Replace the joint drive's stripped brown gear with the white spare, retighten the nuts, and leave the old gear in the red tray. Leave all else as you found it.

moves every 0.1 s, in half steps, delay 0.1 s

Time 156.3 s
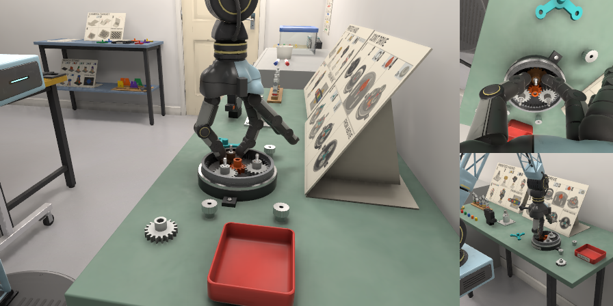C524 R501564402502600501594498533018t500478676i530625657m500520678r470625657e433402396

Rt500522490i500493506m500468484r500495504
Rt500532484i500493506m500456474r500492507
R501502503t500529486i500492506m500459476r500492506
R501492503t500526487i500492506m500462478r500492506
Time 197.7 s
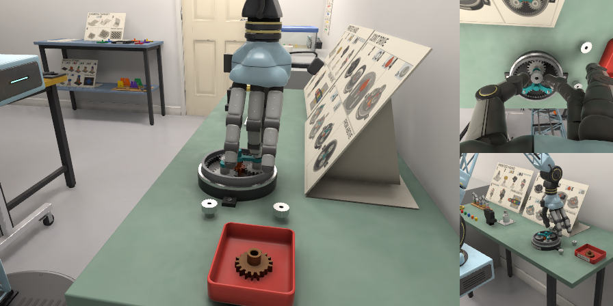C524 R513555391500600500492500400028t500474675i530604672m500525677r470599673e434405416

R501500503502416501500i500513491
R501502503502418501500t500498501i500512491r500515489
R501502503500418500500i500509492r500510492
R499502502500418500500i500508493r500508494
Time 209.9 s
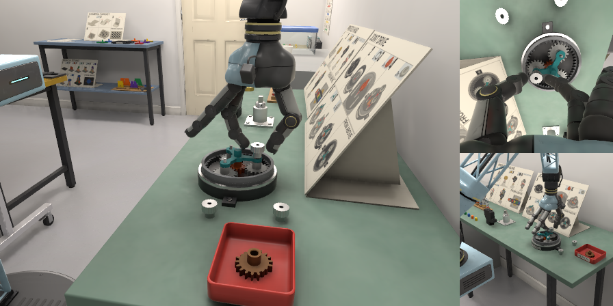C524 R513556391500600500407500537032t500472676i530623659m500527678r470625657e435411358

hold
Rt500504500i500502498m500497500
R499504502500502500500t500505500m500496500
R499502502500504500500t500505500m500496500
R501502503500512500500t500504500m500496500
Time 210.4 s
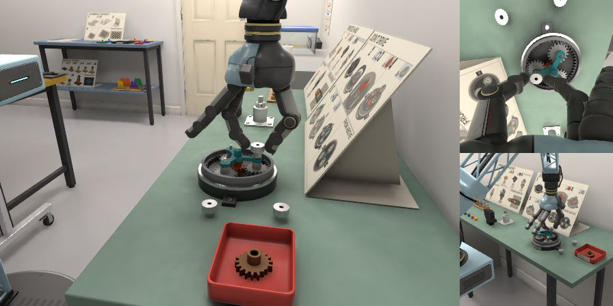C524 R513556391500600500408500538025t500475676i530621660m500523678r470625657e435411358

R501502503500540500500t500504499m500496499r500499501
R501504503500568500500t500516494i500500499m500478491r500495505
R501502503500580500500t500528487i500497502m500460479r500493506
R499502502499582502500t500532484i500494505m500456474r500493506
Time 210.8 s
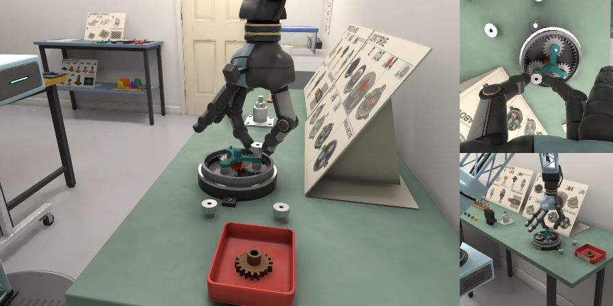C524 R513556391500600500426500567020t500477676i530619662m500520677r470623659e435409362

R499502502499584502500t500529486i500494505m500459477r500492506
R501502503499584502500i500495503m500459478r500492506
R501502503500584500500t500528487i500496503m500460479r500492506
R501502503500582500500t500527488i500496502m500461480r500492505
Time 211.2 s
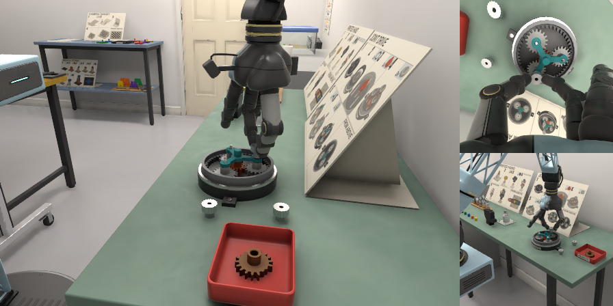C524 R513556391500600500487500599018t500478675i530610669m500520677r470612667e435406373

R501502503497582501500t500526488i500494503m500462480r500492505
R501502503497582501500i500496502r500492505
R501502503500584500500i500494503m500463481r500492504
R501502503500584500500i500493504r500494503
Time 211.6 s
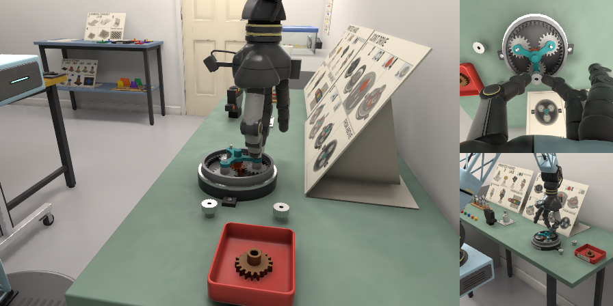C524 R513556391500600500547500588018t500478675i530605671m500520677r470603673e434404381

R501502503499582502500r500496502
R502504504497582501500i500494503r500495502
R502504504497584501500
R502502504500584500500
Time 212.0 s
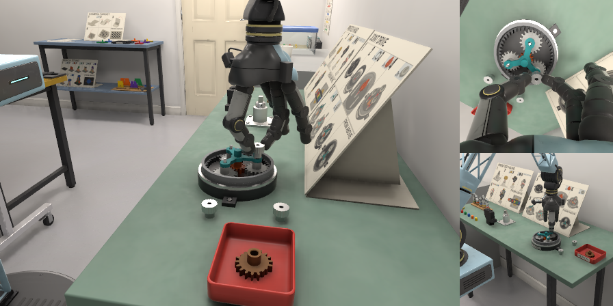C524 R513556391500600500590500545018t500478675i530597675m500520677r470596676e435404390

R502504504500582500500i500498501
R501504503497582501500
R502504504497584501500
R502504504500584500500
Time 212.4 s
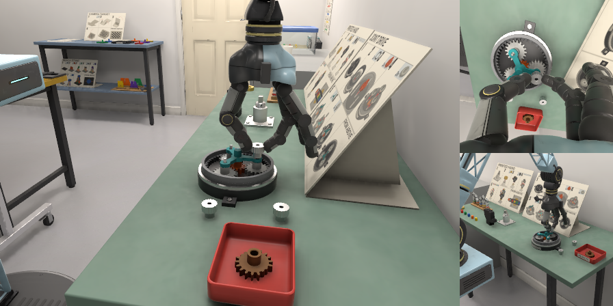C524 R513556391500600500599500484018t500478675i530595676m500520677r470595676e435403398

R501504503500582500500
R501504503499582502500
R501504503499584502500
R501504503499584502500
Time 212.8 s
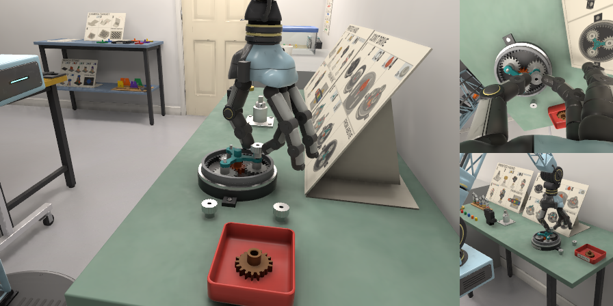C524 R513556391500600501571500430018t500478675i530595676m500520677r470595676e435404405

R501504503497582501500
R501504503497582501500
R501504503500584500500
R501504503500584500500
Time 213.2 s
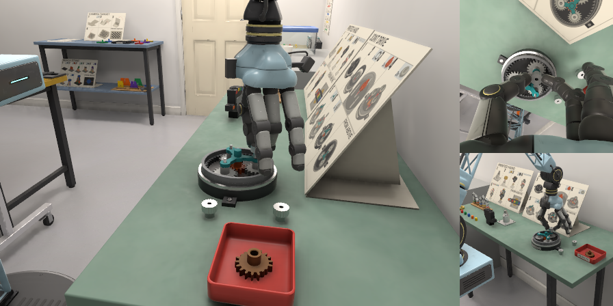C524 R513556391500600500525500403018t500478675i530595676m500520677r470595676e435405412

R501504503499582502500
R501506503497582501500
R499506502498584499500
R498504503500584500500
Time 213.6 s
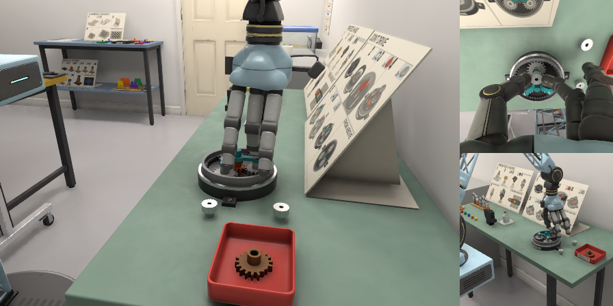C524 R513556391500600500457500410018t500478675i530595676m500520677r470595676e435407422

R498506503500582500500
R498506503499582502500
R498504503499584502500
R499506502499578502500
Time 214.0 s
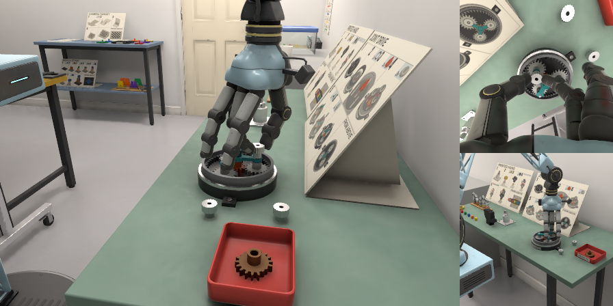C524 R513556391500600501412500452018t500479675i530595676m500520677r470595676e435411431

R499506502498548499500
R498506503498518499500
hold
hold
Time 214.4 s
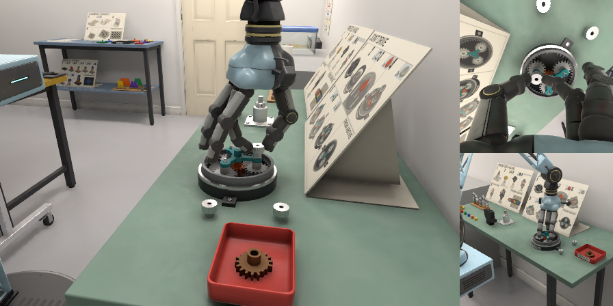C524 R513556391501600500404501473018t500478675i530595676m500520677r470595676e435412434

R498504503t500519492m500471487
R498504503500496500500t500507498m500490497
R498502503500494500500t500499500m500500501
R499500502501486503500m500501500
R499498502501460503500
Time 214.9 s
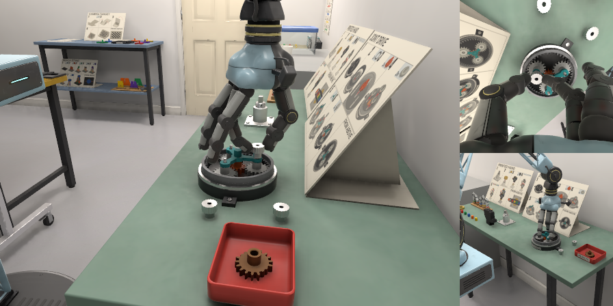C524 R513555391501600500404501470021t500476676i530595676m500521678r470595676e435412434

R499496502500432500500t500500499m500500499
R499496502501418498500t500498499m500502499
R501500503500414500500t500498499
R501502503502416501500
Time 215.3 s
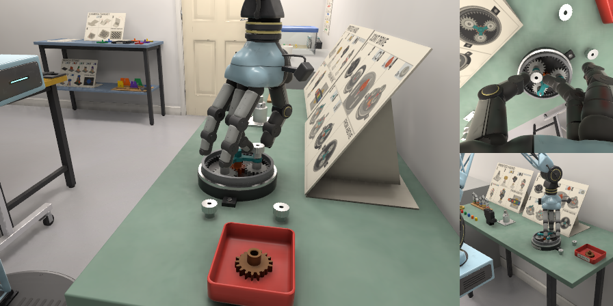C524 R513554391500600500430500429024t500475675i530595676m500523677r470595676e434408426

R501502503502416501500t500497501i500512493m500502501r500512494
R500500500500418500500i500517491r500516491
R501502503500418500500i500518489r500517490
R501502503502416501500i500516489m500501501r500516489
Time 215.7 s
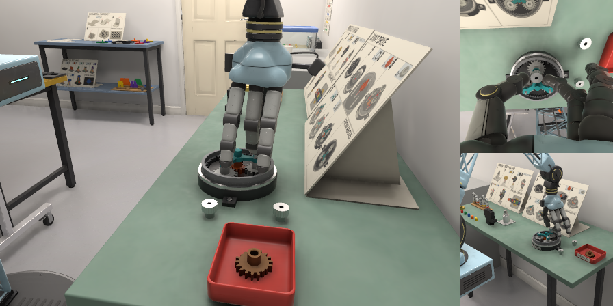C524 R513555391500600500485500401029t500473675i530609670m500525677r470607670e434406418

R502502501503416499500t500499500i500511491r500513491
R502502501503418499500i500512490r500510492
R499502502500418500500r500506495
R499502502500418500500i500505496
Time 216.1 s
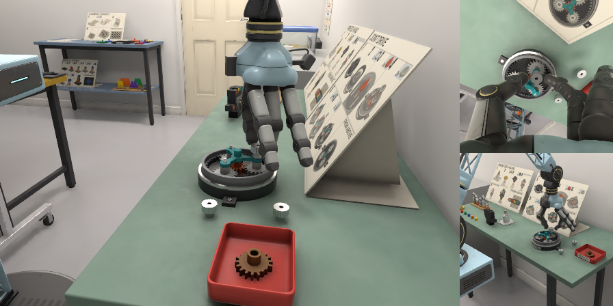C524 R513555391500600500545500411031t500472676i530620661m500526678r470622660e434404409

R501502503502418501500i500504496r500502498
R501500503502418501500i500502498
R501502503500416500500r500501499
R499502502500416500500
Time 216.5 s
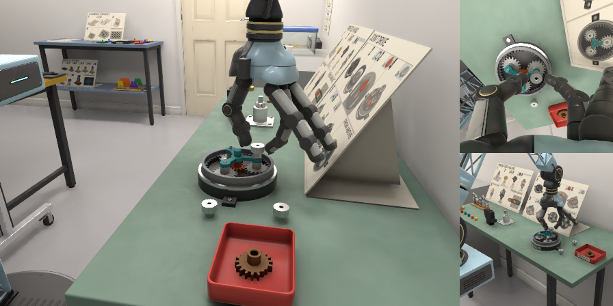C524 R513555391500600500589500454031t500472676i530624657m500526678r470624657e434403401

R502502501500418500500
R502502501502418501500
R501502503502418501500
R499502502501418498500
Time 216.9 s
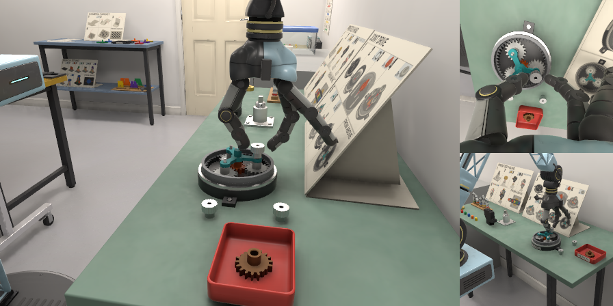C524 R513555391500600500600500507031t500472676i530625657m500526678r470625657e434403395

R499502502501418498500
R499500502500418500500
R502502501500416500500
R501502503500416500500
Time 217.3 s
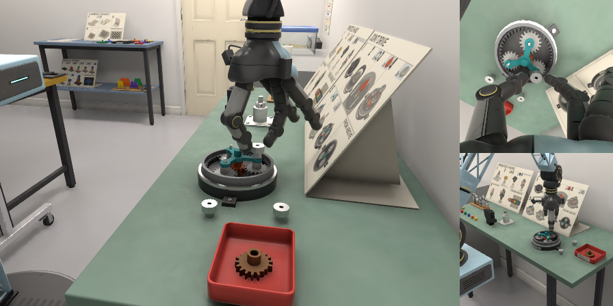C524 R513554391500600500578500563031t500472676i530625657m500526678r470625657e434403387

R499502502500418500500
R499502502500418500500
R500502500502418501500
R500502500502418501500
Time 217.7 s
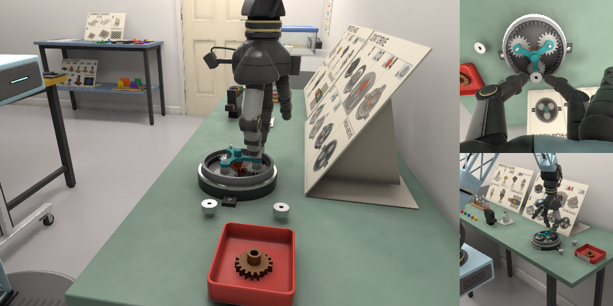C524 R513554391500600500519500598031t500472676i530625657m500526678r470625657e434405377

R501504503500418500500
R500504504500418500500
R499502502500418500500
R500502500500416500500
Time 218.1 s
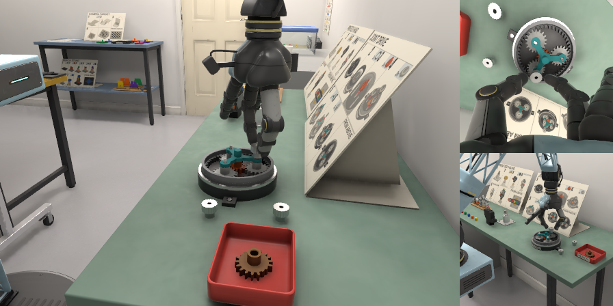C524 R513554391500600500458500591031t500472676i530625657m500526678r470625657e434407368

R501504503501416498500
R501508503501418498500
R499512502500424500500
R501510503500452500500
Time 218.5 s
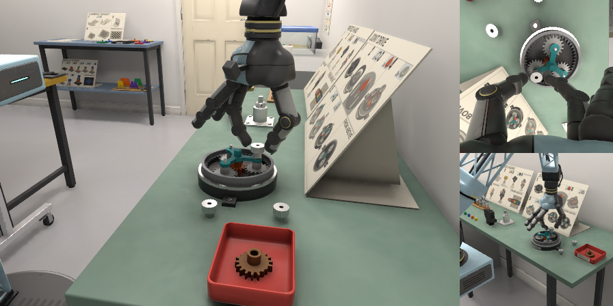C524 R513555391500600500413500550031t500472676i530625657m500526678r470625657e435410359

hold
R499502502500498500500
hold
hold
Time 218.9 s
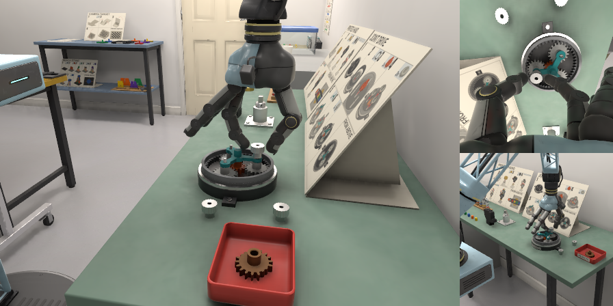C524 R513556391500600500407500536031t500472676i530625657m500526678r470625657e435411358

R501502503500502500500t500501500m500498500
R501502503500504500500t500504500m500495500
R501502503500506500500m500495500
R501504503500512500500t500504500m500495500
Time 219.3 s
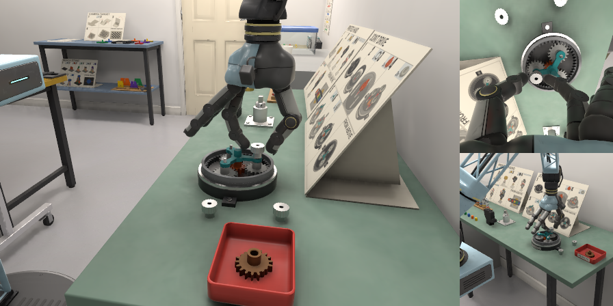C524 R513556391500600500408500538027t500473676i530625657m500524678r470625657e435411358

R501504503500538500500t500501500m500499499
R501504503499566502500t500509497i500497502m500484494r500497503
R501502503499580502500t500521491i500493506m500466483r500494505
R502502501499584502500t500532484i500493506m500453471r500493506
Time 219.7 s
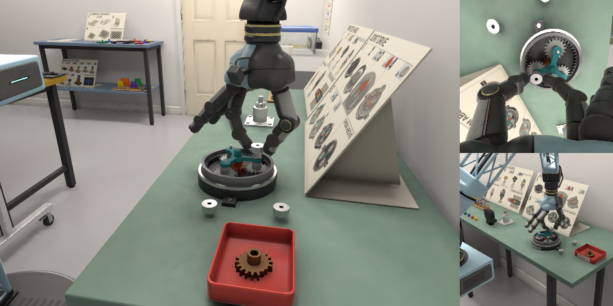C524 R513556391500600500421500561022t500475676i530624658m500521678r470624657e435409362

R500502500498584499500i500492506m500455473r500492506
R502500501498584499500t500530486i500492506m500455474r500492506
R501500503500582500500t500529486i500492506r500492506
R501502503499582502500i500492505m500456474r500492505
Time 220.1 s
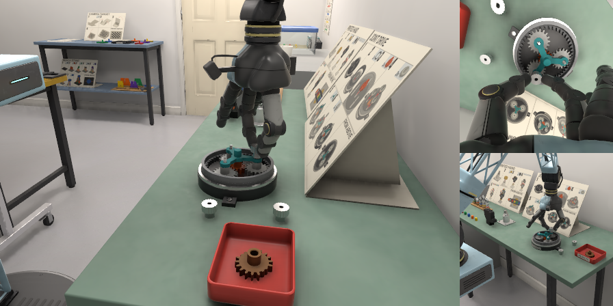C524 R513556391500600500479500598018t500478674i530614666m500519677r470614665e435406373

R501502503499584502500i500492505m500456475r500492505
R501502503497584501500t500528487i500492505r500492505
R501502503498582499500i500492505r500492505
R501502503498582499500i500492504r500492505
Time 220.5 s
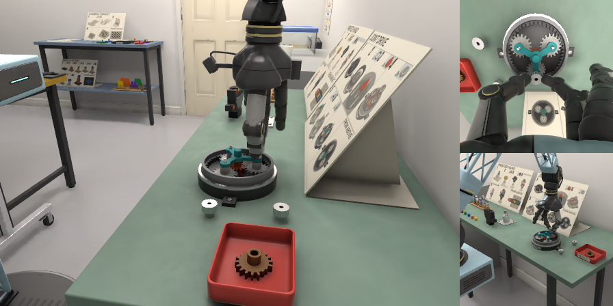C524 R513556391500600500540500592018t500478674i530604672m500519677r470605671e435405382

R501502503499582502500i500495502m500457476r500493504
R501502503499584502500
R501502503499584502500i500496501
R501502503497582501500
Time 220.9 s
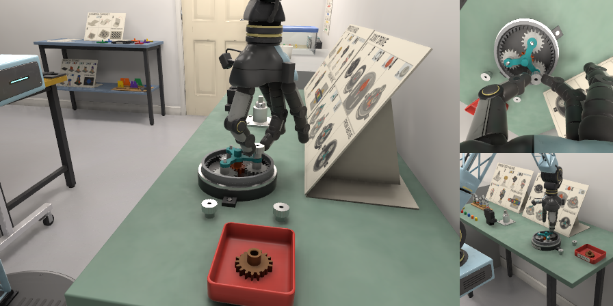C524 R513556391500600500586500551018t500478674i530598675m500519677r470598676e435404390

R501502503497582501500m500458476r500499500
R501502503498584499500t500528487
R501504503500584500500m500458477r500499500
R501502503499582502500r500498500
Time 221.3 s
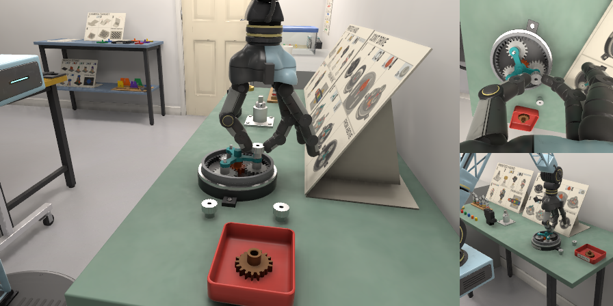C524 R513556391500600500600500492018t500478674i530594676m500519677r470596676e435404398

R501502503499582502500
R500504504499582502500
R500504504500584500500
R500504504497584501500
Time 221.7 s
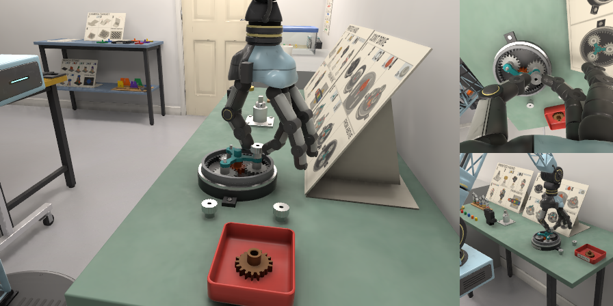C524 R513556391500600501577500436018t500478674i530594676m500519677r470594676e435404406

R500504504497582501500
R500504504499582502500
R500504504500584500500
R500504504500584500500
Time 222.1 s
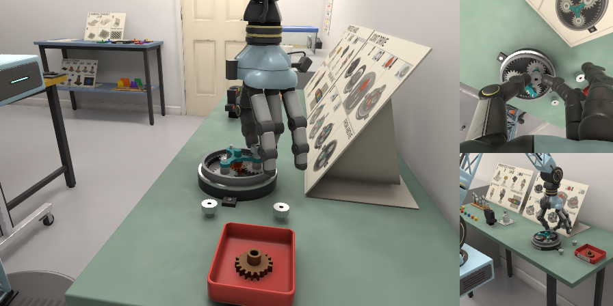C524 R513556391500600500525500403018t500478674i530594676m500519677r470594676e435406414

R500504504500582500500
R500504504499582502500
R500504504499584502500t500526488m500459478
R500504504500584500500
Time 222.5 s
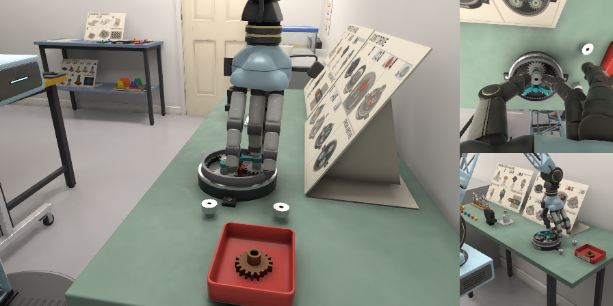C524 R513556391500600500464500407018t500478674i530594676m500519677r470594676e435408423

R500504504500582500500
R500504504499582502500
R500504504497584501500
R498504503498578499500
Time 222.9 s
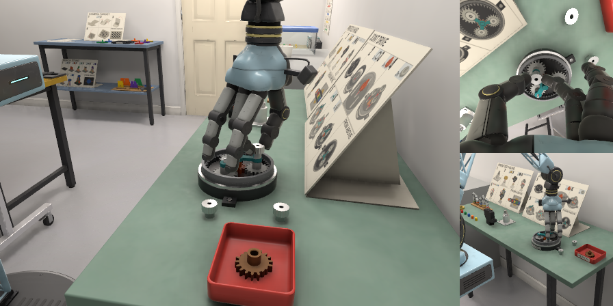C524 R513556391500600500416500445018t500478674i530594676m500519677r470594676e435411432

R498504503500548500500
Rm500460479
R499504502500502500500
hold
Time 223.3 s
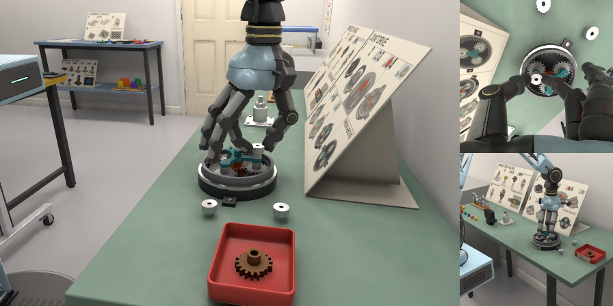C524 R513556391500600500404500472018t500478674i530594676m500519677r470594676e435412434

Rt500519492m500469486
R500504504500498500500t500507498m500489497
Rt500499500m500500501
R500500504500496500500m500501500
R499498502500488500500
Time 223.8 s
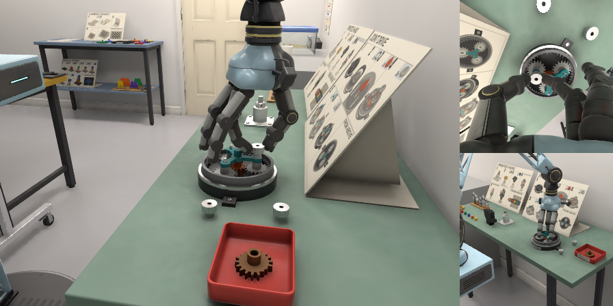C524 R513556391500600500404500472021t500476675i530594676m500521678r470594676e435412434

R499496502500460500500t500500499m500500499
R499496502500432500500t500497500i500504498m500503499r500504498
R502498501500418500500t500497500
R502498501502416501500t500496500m500503500
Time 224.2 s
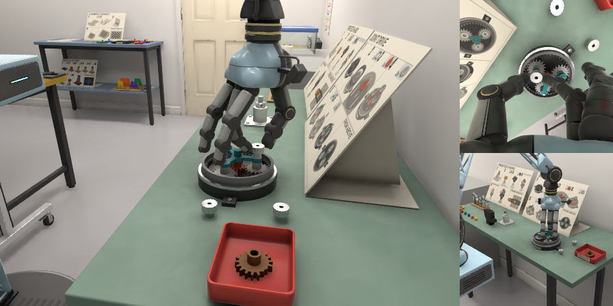C524 R513555391500600500416500447024t500475675i530595676m500523678r470595676e434410431

R501500503502416501500t500498500i500511494r500512494
R501502503500418500500t500499501i500518490m500502501r500518490
R501502503500418500500t500499501r500516490
R500502500502418501500i500516489r500514491
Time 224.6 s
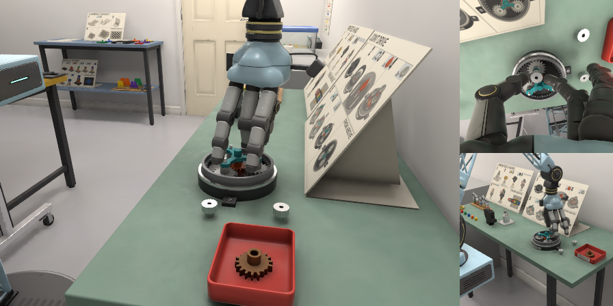C524 R513555391500600500470500405030t500472675i530609668m500526678r470610668e434406420

R500502500502416501500i500510492r500510492
R501500503503416499500i500509493r500508493
R501500503501418498500
R500502500500418500500r500505496
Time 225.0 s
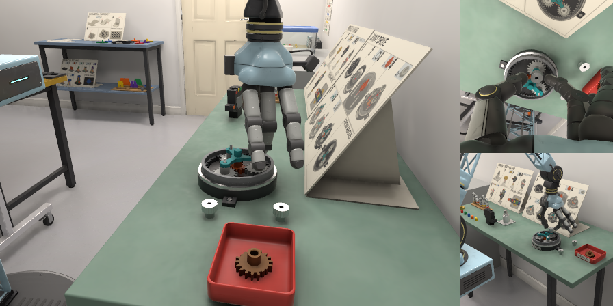C524 R513554391500600500531500405031t500471676i530623658m500526678r470619662e434404411

R501504503502418501500r500505496
R501502503502418501500
R500500500500418500500r500504496
R501500503500416500500r500502498
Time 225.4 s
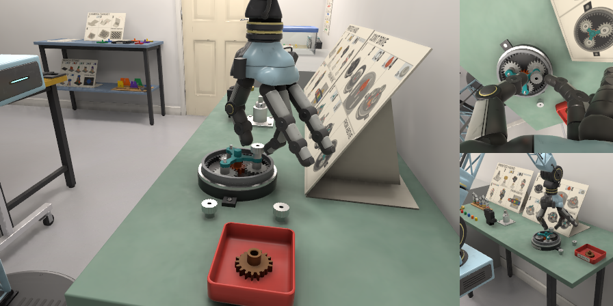C524 R513555391500600500580500441032t500471676i530624657m500526678r470623659e434403403

R501502503500416500500
R502502501502418501500
R501502503502418501500
R501502503500418500500
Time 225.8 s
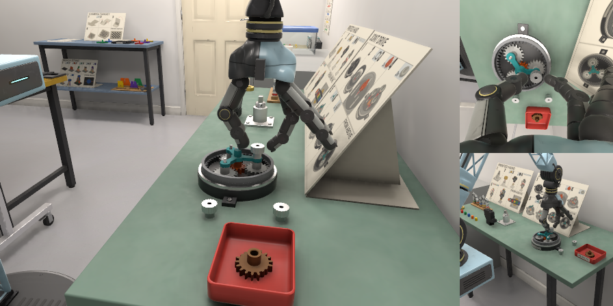C524 R513554391500600500600500499032t500471676i530624657m500526678r470625657e434403395

R499502502500418500500
R499502502502418501500
R500502500502418501500
R500502500501416498500
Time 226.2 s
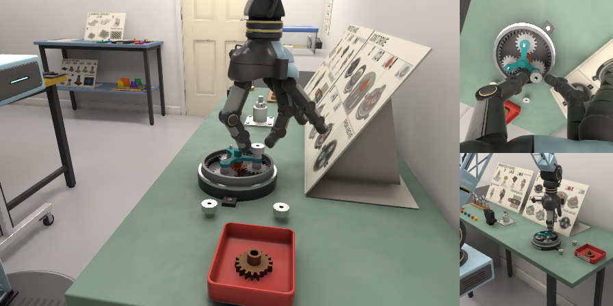C524 R513555391500600500582501557032t500471676i530624657m500526678r470625657e434403387

R499502502501416498500
R499502502500418500500
R501502503500418500500
R501502503500418500500
